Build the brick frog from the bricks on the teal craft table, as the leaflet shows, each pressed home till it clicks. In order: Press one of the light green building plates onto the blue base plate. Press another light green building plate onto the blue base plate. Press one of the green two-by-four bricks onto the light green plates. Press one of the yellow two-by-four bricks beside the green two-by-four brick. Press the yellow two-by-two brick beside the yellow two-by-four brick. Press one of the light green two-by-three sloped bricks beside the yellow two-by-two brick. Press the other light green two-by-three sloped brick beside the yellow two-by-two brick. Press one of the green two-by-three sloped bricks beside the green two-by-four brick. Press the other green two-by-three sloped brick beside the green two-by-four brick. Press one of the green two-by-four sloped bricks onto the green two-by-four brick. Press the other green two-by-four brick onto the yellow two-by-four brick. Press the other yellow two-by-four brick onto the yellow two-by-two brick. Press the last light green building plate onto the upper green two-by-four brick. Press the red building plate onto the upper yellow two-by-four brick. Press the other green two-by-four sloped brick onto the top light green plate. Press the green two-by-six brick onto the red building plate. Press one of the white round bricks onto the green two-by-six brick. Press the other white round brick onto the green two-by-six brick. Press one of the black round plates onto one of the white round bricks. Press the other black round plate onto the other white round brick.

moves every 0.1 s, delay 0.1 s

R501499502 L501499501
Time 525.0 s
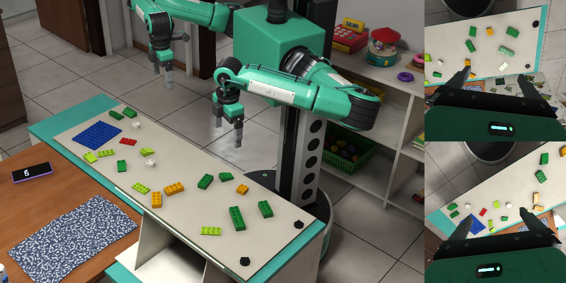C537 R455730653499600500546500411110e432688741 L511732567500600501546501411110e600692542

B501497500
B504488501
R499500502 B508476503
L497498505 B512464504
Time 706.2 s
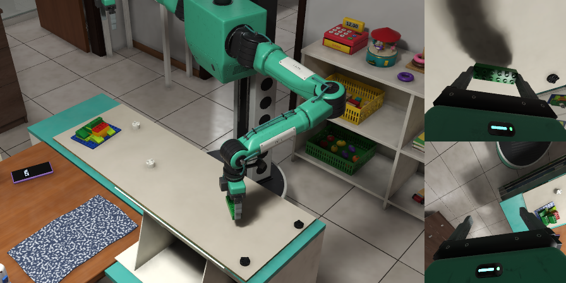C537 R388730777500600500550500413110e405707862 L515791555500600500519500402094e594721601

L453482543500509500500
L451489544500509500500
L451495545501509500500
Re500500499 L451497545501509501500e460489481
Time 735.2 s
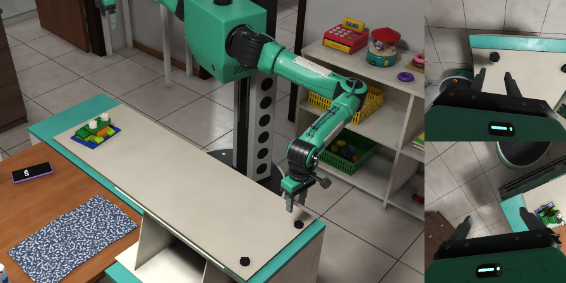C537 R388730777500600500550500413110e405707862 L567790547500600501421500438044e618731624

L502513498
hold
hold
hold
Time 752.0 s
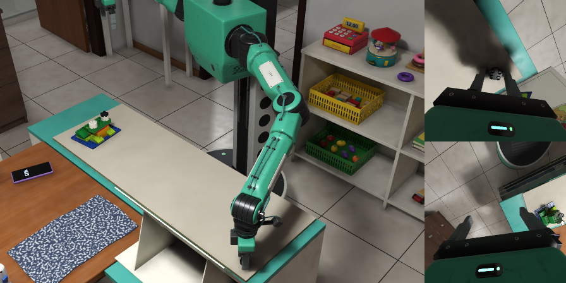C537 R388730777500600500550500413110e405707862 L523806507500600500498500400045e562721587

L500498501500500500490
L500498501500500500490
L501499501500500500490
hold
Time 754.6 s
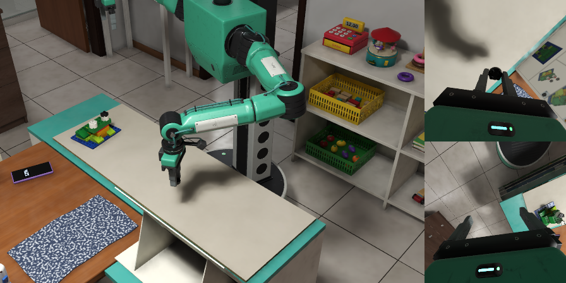C537 R388730777500600500550500413110e405708862 L466778571500600500474500403031e560711586

L456498548500506500500
L457499549500505500500
L457499549501505501500
L457499549501506501500e451494501
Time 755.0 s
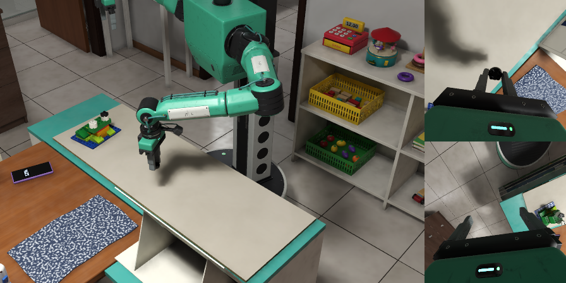C537 R388730777500600500550500413110e405708862 L448778592501600500467500406031e542707585

L456498548500506501500e447493504
L457499548500505500500e444492508
L457500549500505500500e444495511
L456498549500505501500e445497514
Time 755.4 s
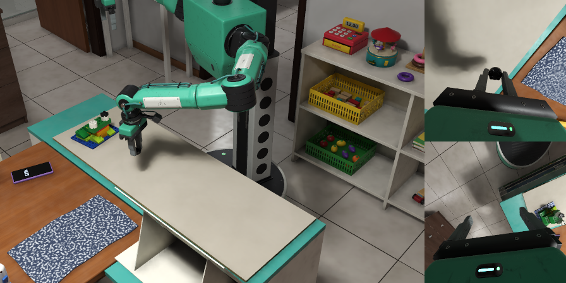C537 R388730777500600500550500413110e405708862 L430778612500600501459501409031e521705586

L457499549500506501500e443500518
L457499548500506501500e445499521
L458499548500505500500e445500525
L458499548500505500500e447502528
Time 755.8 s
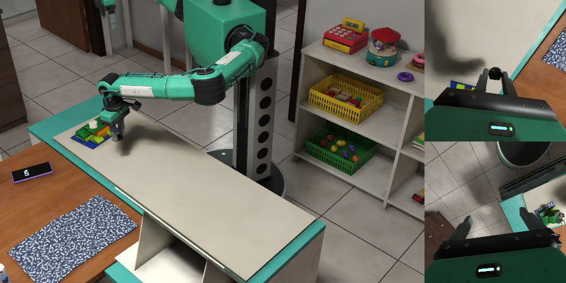C537 R388730777500600500550500413110e405708862 L411778633500600500452500412031e498703594

L457499548500505501500e448502532
L457498547500506501500e450503535
L460499545500505501500e454506536
L465500541501504501500e461507534
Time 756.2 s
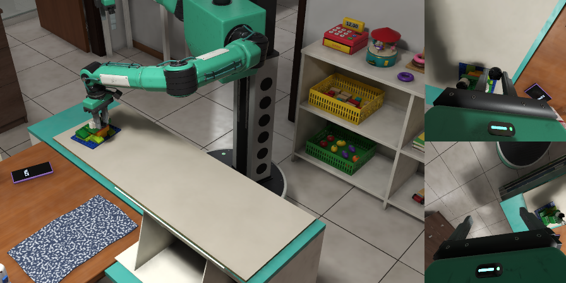C537 R388730777500600500550500413110e405708862 L393778654501600500445501416031e476704607

L473501531501504501500e471505528
L482503520
L492502509500501501500
L499501502
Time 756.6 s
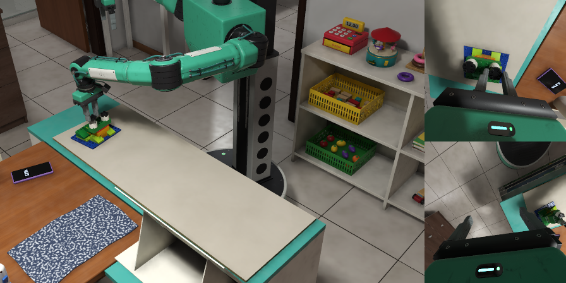C537 R388730778500600500550500413110e405707862 L383779666500600501442501419031e463706619

hold
hold
hold
hold
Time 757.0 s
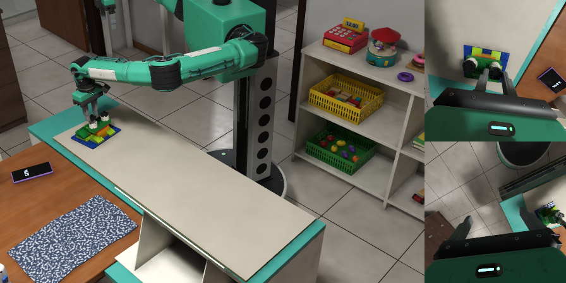C537 R388730777500600500550500413110e405707862 L383779666500600501441501419031e463706620

L502499499
L503499498
hold
hold
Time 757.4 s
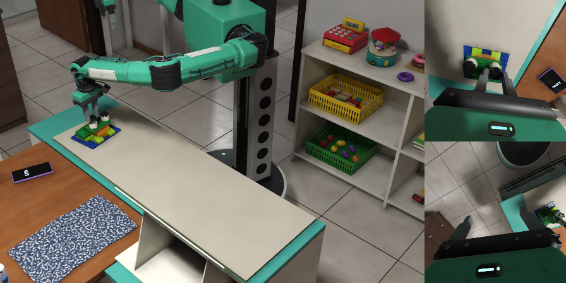C537 R388730777500600500550500413110e405707862 L383779665500600501441501419031e463706619

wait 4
L501501500500502500500
L500502500500504500500
L500504501
L500505502
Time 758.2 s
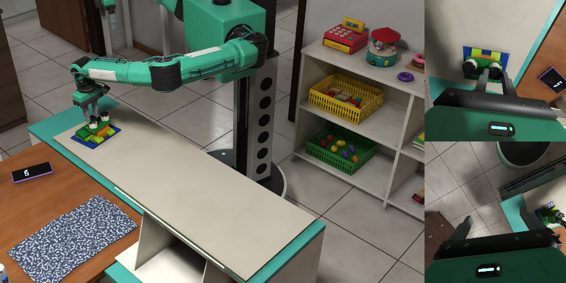C537 R388730777500600500550500413110e405707862 L383780665500600501439501421031e463707619

L501506502
L501506501
L501504501
L501502501
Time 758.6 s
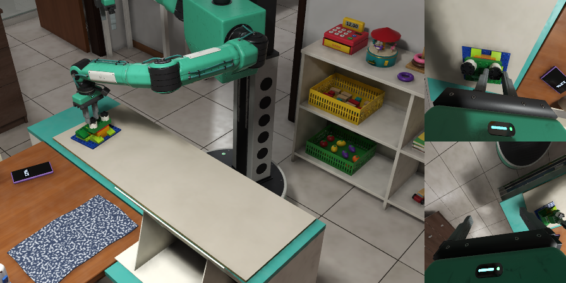C537 R388730777500600500550500413110e405707862 L382783666500600501439501421031e462708620

hold
L502502500
L502506500
L502510500
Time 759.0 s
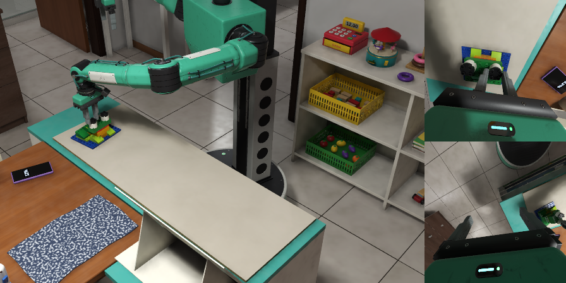C537 R388730777500600500550500413110e405707862 L382783666500600501439501421031e462709620

L502510500
hold
L502504500
L502501500
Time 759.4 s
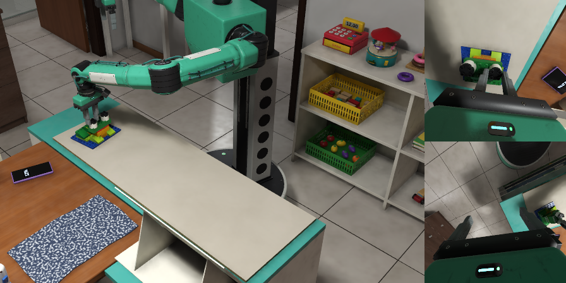C537 R388730778500600500550500413110e405707862 L382784666500600501439500421031e462709620

L502500500
hold
hold
L502500500500500500514
hold
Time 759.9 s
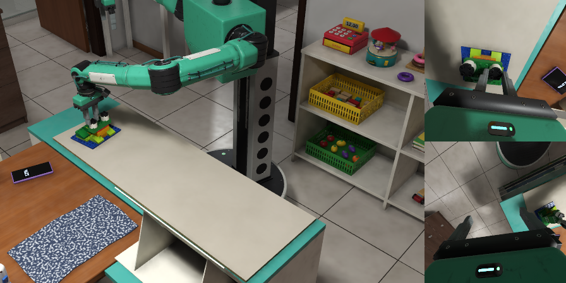C537 R388730777500600500550500413110e405708862 L382784666500600501439500421031e462709620

hold
hold
L502494500
L501485500
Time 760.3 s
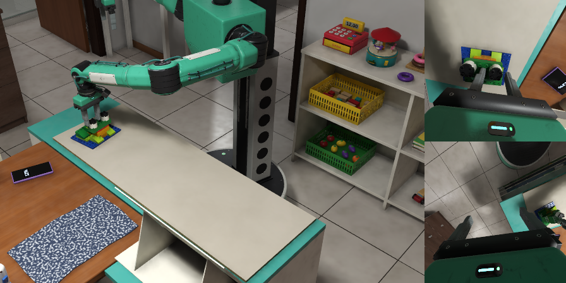C537 R388730777500600500550500413110e405707862 L383784666500600501439501421045e462709620

L502472500e501485501
L503460499e503477501
L507450498500500500535
L512445496
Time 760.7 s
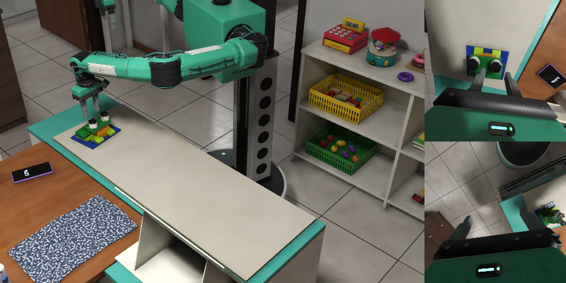C537 R388730777500600500550500413110e405708862 L383774666500600501439500421045e463703620

L520450493
L528462490e521479485
L535477487e526483481
L540489485
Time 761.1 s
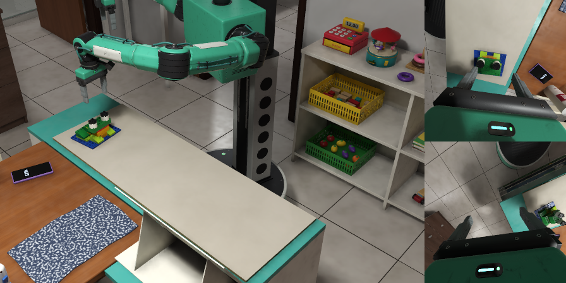C537 R388730777500600500550500413110e405708862 L392753663500600501439500421080e471693615

L539497486
L531500489
L520500493499500499500
hold
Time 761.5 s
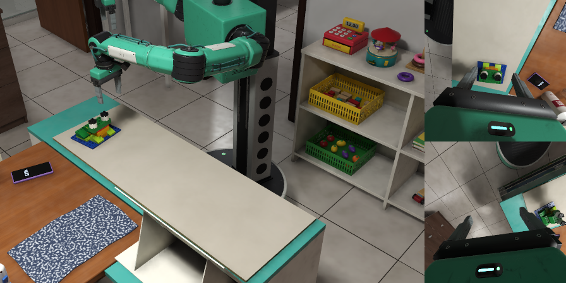C537 R388730777500600500550500413110e405708862 L405752658499600501438500421080e482691606

hold
L501500500
hold
hold
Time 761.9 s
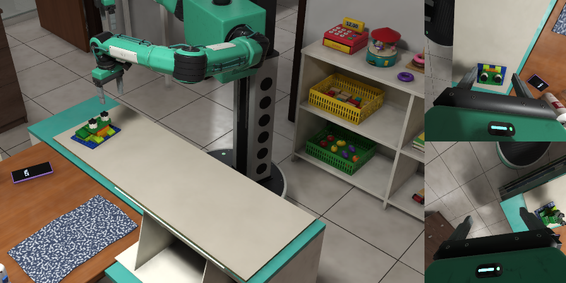C537 R388730778500600500550500413110e405708862 L407752657500600500439500421080e484690605

hold
hold
hold
hold
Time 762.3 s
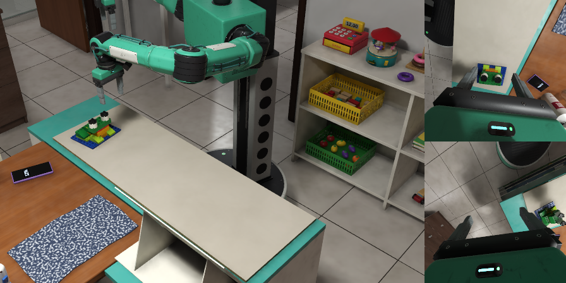C537 R388730777500600500550500413110e405708862 L407752657500600500439500421080e484690605

hold
hold
hold
hold
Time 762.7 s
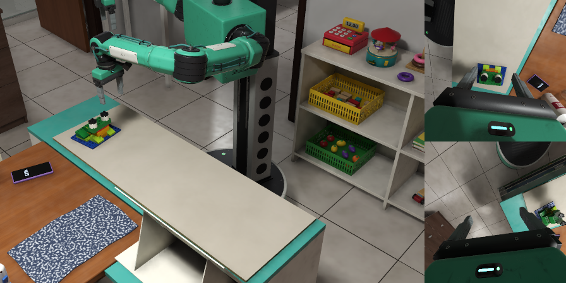C537 R388730777500600500550500413110e405708862 L407752657500600500439500421080e484690605

done
